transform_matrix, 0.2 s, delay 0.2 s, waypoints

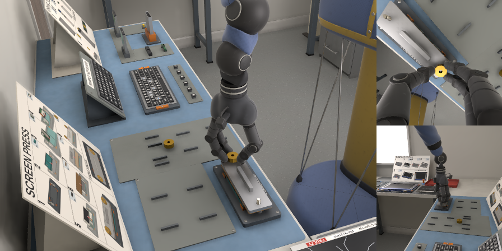R 751 156 58, 0 0 -100, 48 -88 0, 18, tips 0 -20 176, 15 20 177, -15 21 178. Camera 1212 802 703, -38 -73 -57, -86 50 -7
matrix: 0.876 0.483 -0.001 0.751 0.483 -0.876 -0.001 0.156 -0.001 0.000 -1.000 0.058; gripper: 0.018; thumb: 0.000 -0.020 0.176; index: 0.015 0.020 0.177; middle: -0.015 0.021 0.178

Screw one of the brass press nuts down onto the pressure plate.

matrix: 0.999 0.041 -0.002 0.753 0.041 -0.999 0.001 0.157 -0.002 -0.001 -1.000 0.059; gripper: 0.003; thumb: 0.000 -0.006 0.170; index: 0.015 0.008 0.173; middle: -0.015 0.008 0.174
